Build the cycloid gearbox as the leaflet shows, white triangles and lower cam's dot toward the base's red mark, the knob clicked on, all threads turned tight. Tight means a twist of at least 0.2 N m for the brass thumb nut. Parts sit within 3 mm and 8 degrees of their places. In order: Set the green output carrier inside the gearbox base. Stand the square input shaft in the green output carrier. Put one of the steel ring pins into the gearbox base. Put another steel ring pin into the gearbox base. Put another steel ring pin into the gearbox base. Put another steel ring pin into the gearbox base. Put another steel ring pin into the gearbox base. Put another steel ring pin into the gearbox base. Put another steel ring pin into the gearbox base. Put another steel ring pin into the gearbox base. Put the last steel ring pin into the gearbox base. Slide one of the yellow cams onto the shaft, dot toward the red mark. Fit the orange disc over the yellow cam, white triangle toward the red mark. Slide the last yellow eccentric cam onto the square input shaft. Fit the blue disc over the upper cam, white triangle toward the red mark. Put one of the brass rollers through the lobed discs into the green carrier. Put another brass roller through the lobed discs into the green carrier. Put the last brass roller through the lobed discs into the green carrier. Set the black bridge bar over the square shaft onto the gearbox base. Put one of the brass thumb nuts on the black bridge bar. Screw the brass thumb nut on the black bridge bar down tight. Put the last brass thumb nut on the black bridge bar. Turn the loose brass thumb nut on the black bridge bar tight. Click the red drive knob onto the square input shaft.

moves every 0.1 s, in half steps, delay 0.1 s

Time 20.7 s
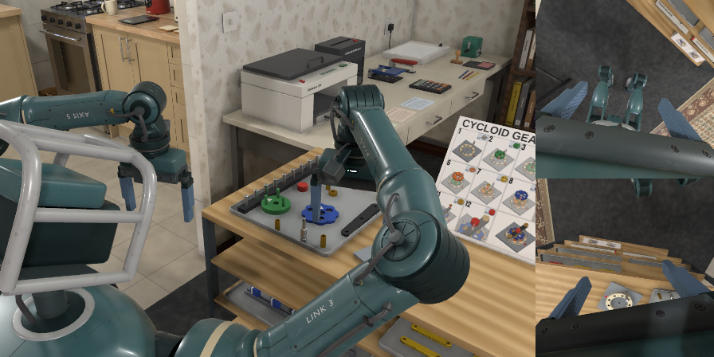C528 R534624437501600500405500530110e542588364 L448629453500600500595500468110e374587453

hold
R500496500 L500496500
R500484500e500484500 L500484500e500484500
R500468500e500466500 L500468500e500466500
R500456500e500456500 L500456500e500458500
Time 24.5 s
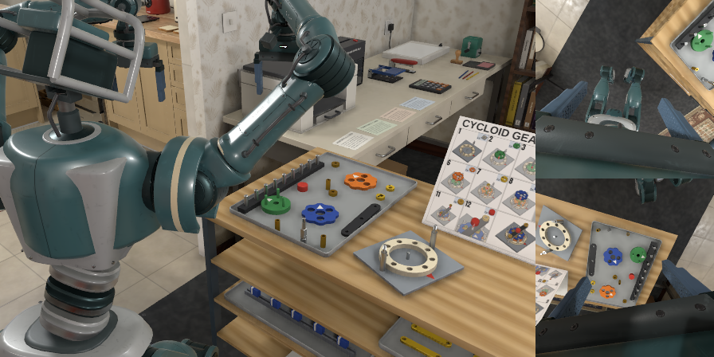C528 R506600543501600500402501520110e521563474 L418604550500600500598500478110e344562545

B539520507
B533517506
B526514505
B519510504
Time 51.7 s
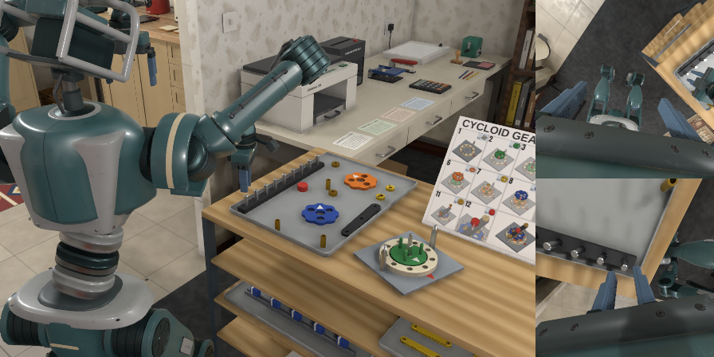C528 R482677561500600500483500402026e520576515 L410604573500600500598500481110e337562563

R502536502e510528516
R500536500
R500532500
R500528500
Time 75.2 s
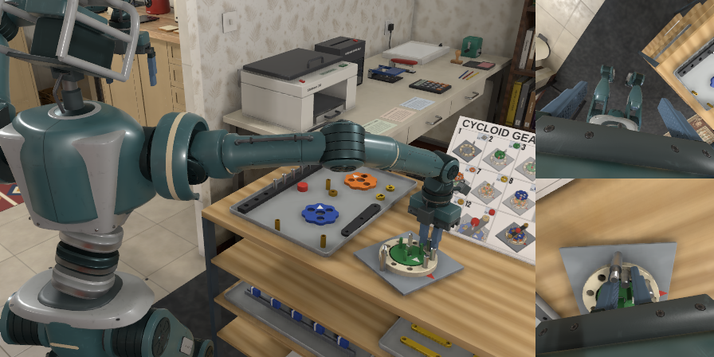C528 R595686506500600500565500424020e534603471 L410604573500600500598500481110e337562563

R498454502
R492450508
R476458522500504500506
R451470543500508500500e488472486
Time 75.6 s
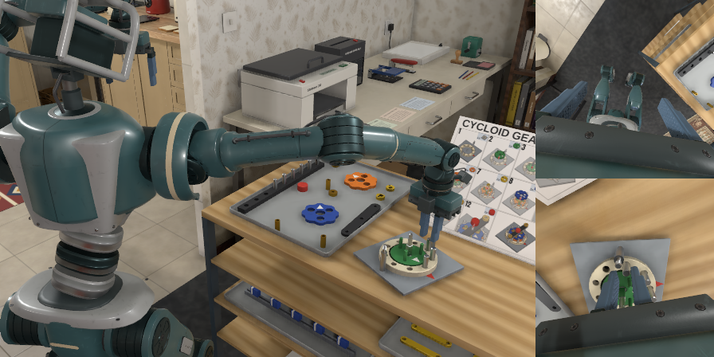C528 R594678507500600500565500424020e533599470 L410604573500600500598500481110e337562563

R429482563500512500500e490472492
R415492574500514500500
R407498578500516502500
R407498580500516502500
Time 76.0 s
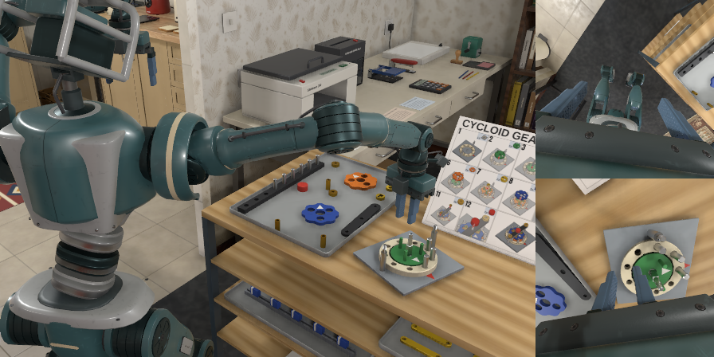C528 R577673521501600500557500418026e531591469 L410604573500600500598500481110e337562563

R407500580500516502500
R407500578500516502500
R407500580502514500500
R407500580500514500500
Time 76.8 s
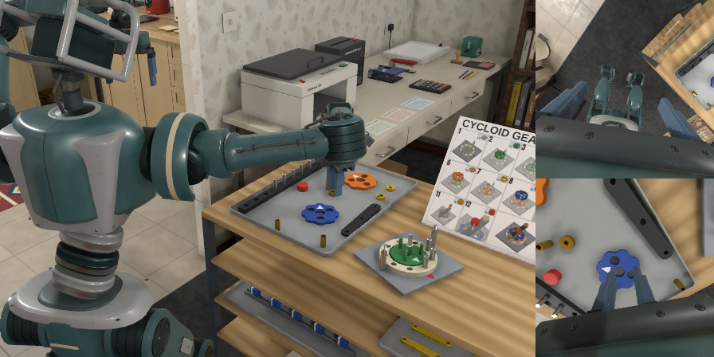C528 R540673553500600500539500408026e536604480 L410604573500600500598501481110e337562563

R449496545500508500500e487432560
R431496565502512500500e479428582
R415496576502514500500
R407498580502514500500
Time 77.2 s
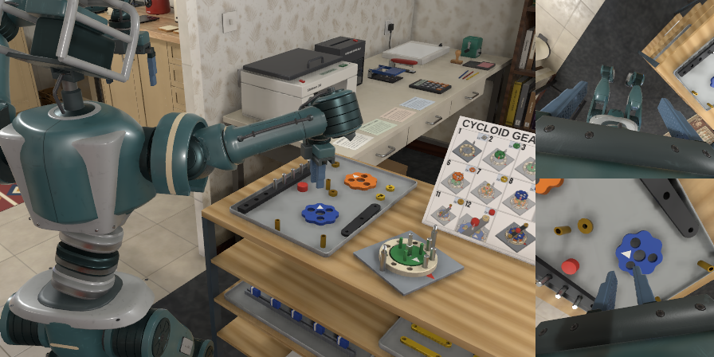C528 R529672563501600500532499405026e533592493 L410604573500600500598501481110e337562563

R409500580502514502500
R419502573502514502500
R435508559502512500500e469496569
R457516539502508500500e481508546
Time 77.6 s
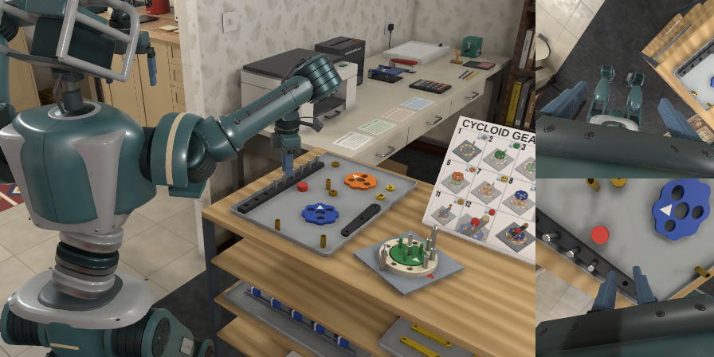C528 R507673581500600499521499402026e522583519 L410604573500600500598501481110e337562563

R478516522e490508528
R492508510
hold
hold
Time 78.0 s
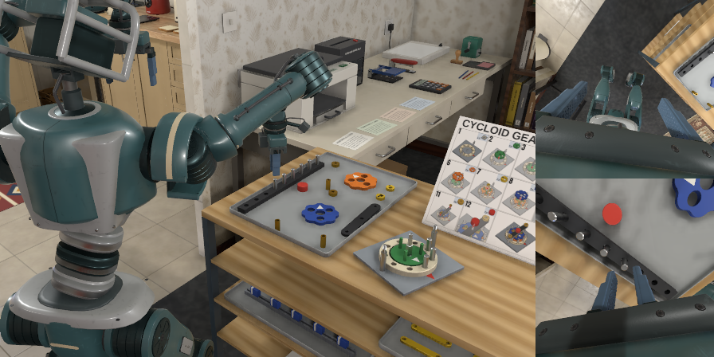C528 R502676586500600500519500402026e521584523 L410604573500600500598500481110e337562563

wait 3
R502498500
hold
hold
R500520498
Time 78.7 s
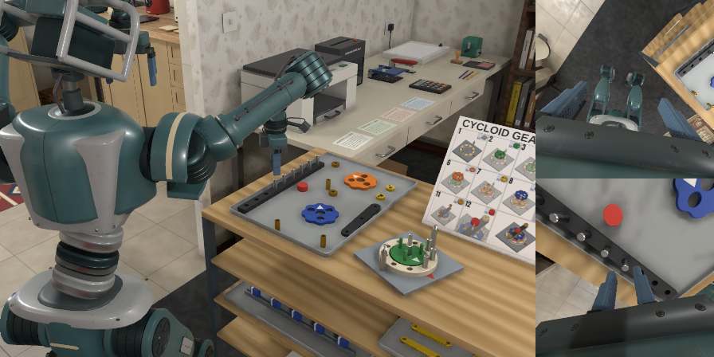C528 R503675586500600500519500402026e521584522 L410604573500600500598500481110e337562563

R500542498
R500548500
R500542500
R500530498
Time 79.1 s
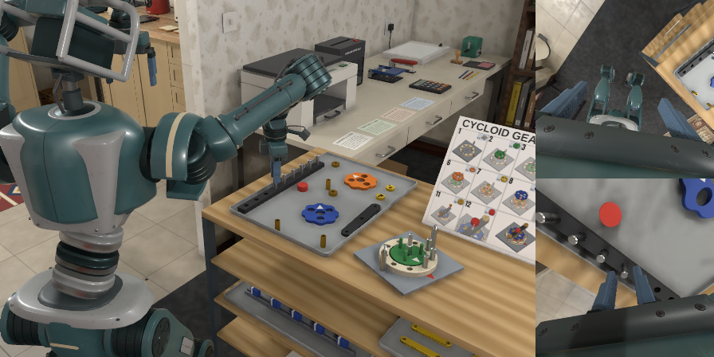C528 R503683585500600500519500402026e521587525 L410604573500600500598500481110e337562563

R500520500500500500474
R500510500
hold
hold
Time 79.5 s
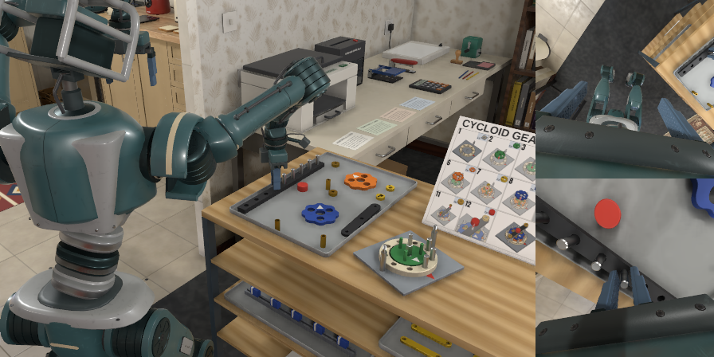C528 R503687585500600500519500402012e520589527 L410604573500600500598500481110e337562563

R500500500
hold
R500496500
R500480500
R502464498
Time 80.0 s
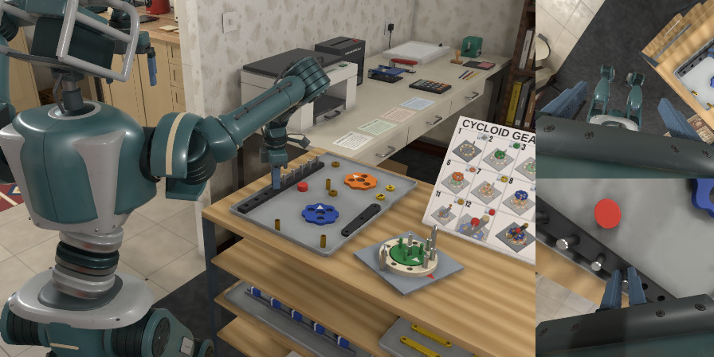C528 R503687585500600500519500402011e521588526 L410604573500600500598500481110e337562563

R516460484500502500500
R537462469
R565472447500504500500e537504423
R585482430498506500500e546518403
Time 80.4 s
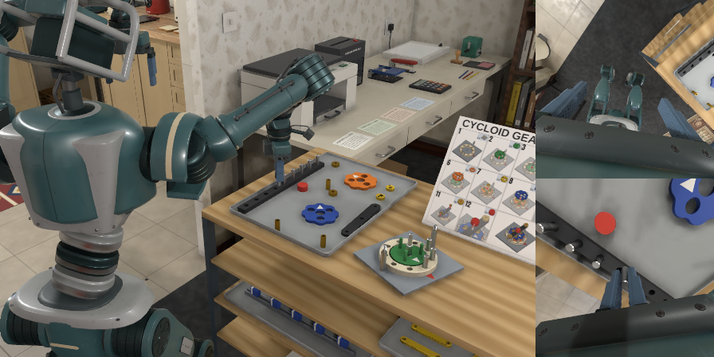C528 R508678580500600501518501402011e526586514 L410604573500600500598500481110e337562563

R593488422498504500500e544530395
R591492422498504500500
R581496429498504500500
R569496439500504498500e519556418
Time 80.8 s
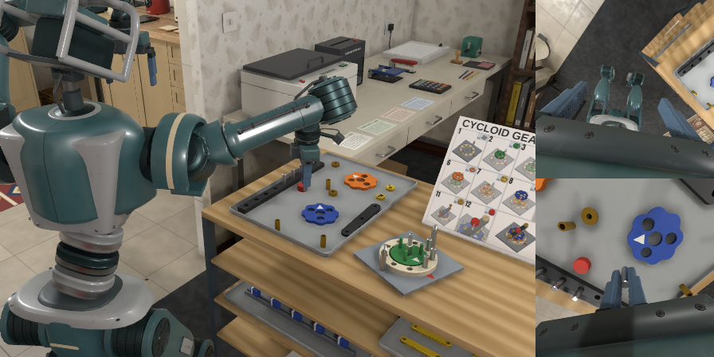C528 R526676565499600500514500401011e533592496 L410604573500600500598500481110e337562563

R563496445498504498500e515570424
R555498455e507548446
R549498461e497496468
R547496461498502498500e490460478
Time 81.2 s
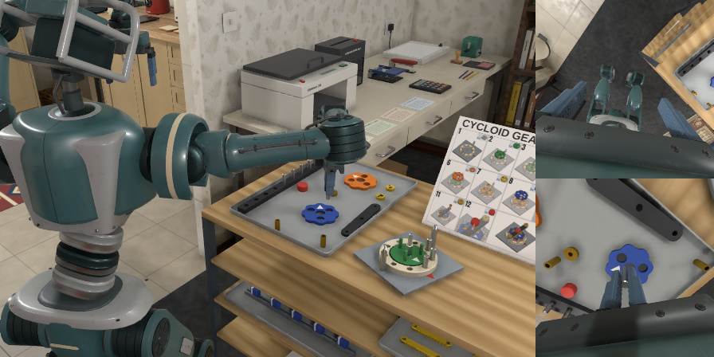C528 R540675554499600500512500401011e536605480 L410604573500600500598500481110e337562563

R549494459500504500500
R565494445500504500500
R585492430500506498500
R595490422500506498500
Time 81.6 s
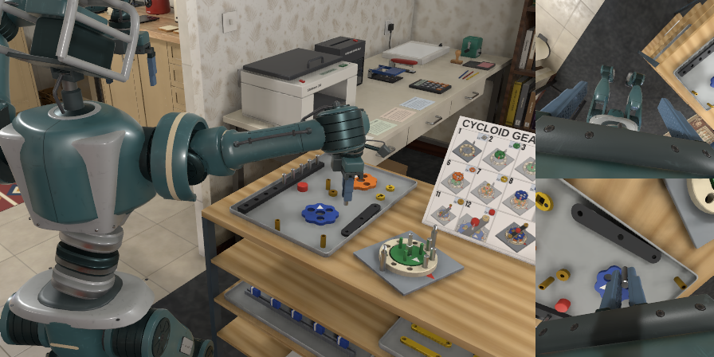C528 R552674543500600500509500400011e533595475 L410604573500600500598500481110e337562563

R597490420500504500500
R595492420498504500500
R593492422498506500500
R581494433
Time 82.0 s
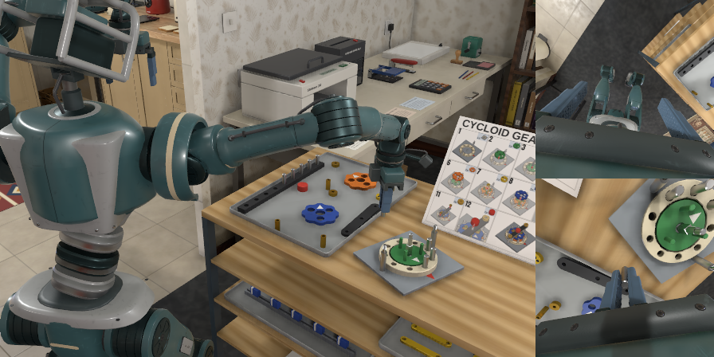C528 R576672523500600500505500400011e531592470 L410604573500600500598500481110e337562563

R563496445500504498500
R541506465
R520518484
R506524496
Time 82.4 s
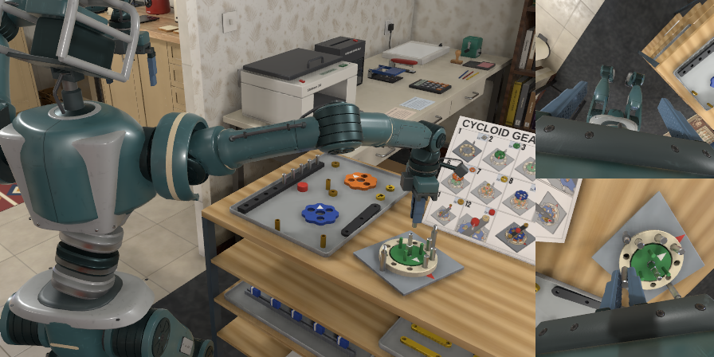C528 R588672513500600501502501400011e532594470 L410604573500600500598500481110e337562563

R500520498
R500510500
hold
hold
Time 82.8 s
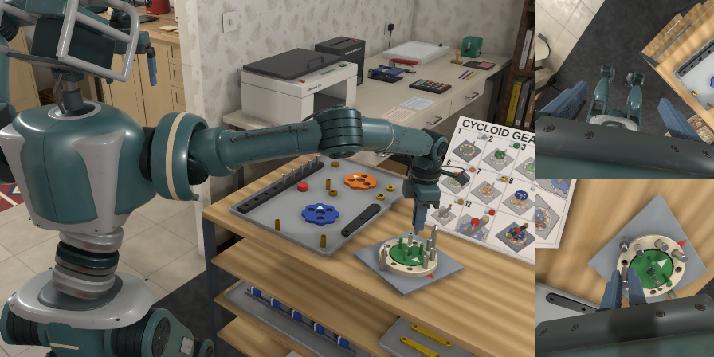C528 R589676513500600500502500400011e532596470 L410604573500600500598500481110e337562563

R500518500
R500534500
R500536500
R500530500
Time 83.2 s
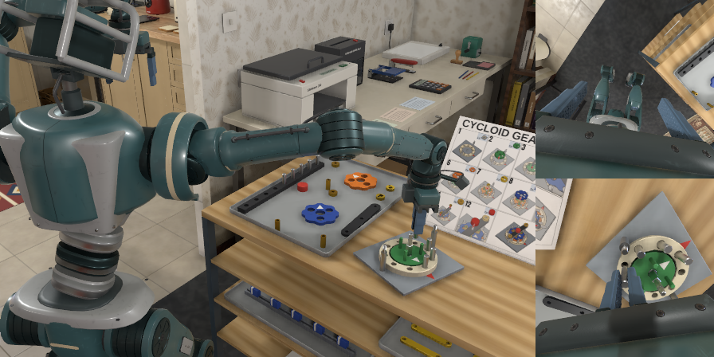C528 R589681513500600500502500400011e533599471 L410604573500600500598500481110e337562563

R498526500
R500522500
R500514500
hold
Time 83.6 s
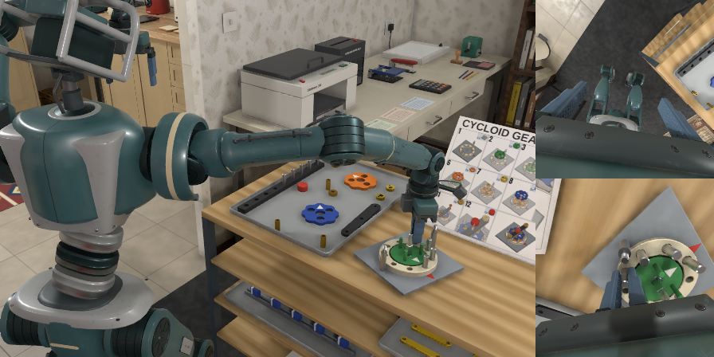C528 R589686513500600500502500400011e534601472 L410604573500600500598500481110e337562563

hold
hold
R500504500500500500510
R500504500500500500509
hold
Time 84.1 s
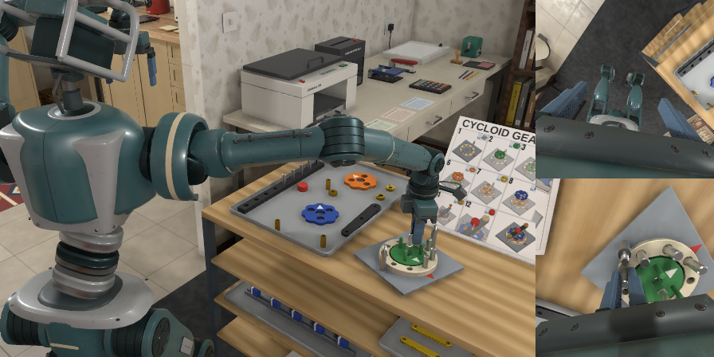C528 R589686513500600500502500400019e534601472 L410604573500600500598500481110e337562563

hold
R500488500
R500468500
R496452504
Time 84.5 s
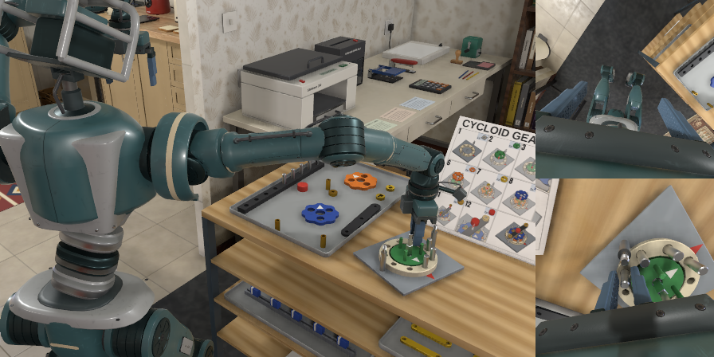C528 R589684513500600500502500400020e533599471 L410604573500600500598500481110e337562563

R490450510
R474458528500502502506
R449470551500504502500e494484496
R431484573500504500500
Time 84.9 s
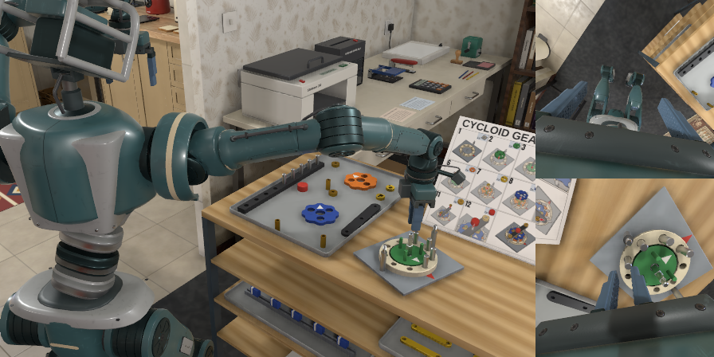C528 R584675517500600500501500400024e532594470 L410604573500600500598501481110e337562563

R418492585500504500500
R410498588500506500500
R408500590500506500500
R423500577500506502500
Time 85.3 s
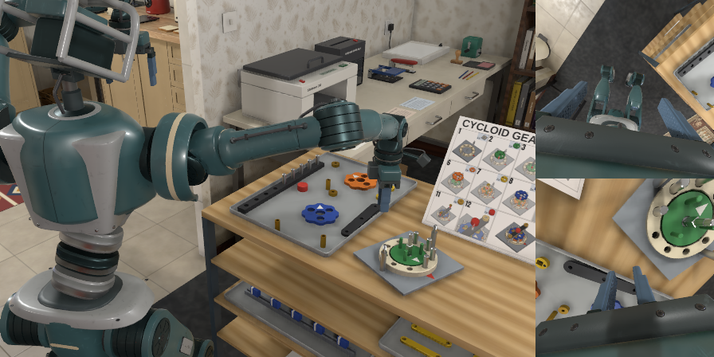C528 R568673534501600500498500400026e532594473 L410604573500600500598501481110e337562563

R447500555
R461500541
R463500537502502500500e510546508
R463500535e510548514
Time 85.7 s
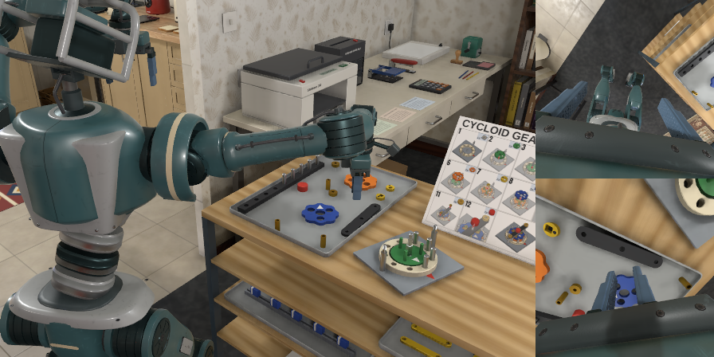C528 R554673548500600500495500400026e535604477 L410604573500600500598501481110e337562563

R465498537500504500500e504506526
R461498541e497462542
R455498547500502500500e493448554
R453498549502504500500e489450556
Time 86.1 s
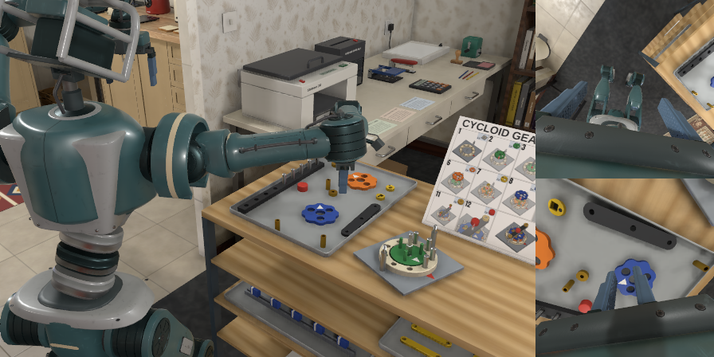C528 R547672556500600499493500400026e536602483 L410604573500600500598501481110e337562563

R441498561502504500500e483450570
R425496579502506500500
R414498588500506500500
R410498590500506502500
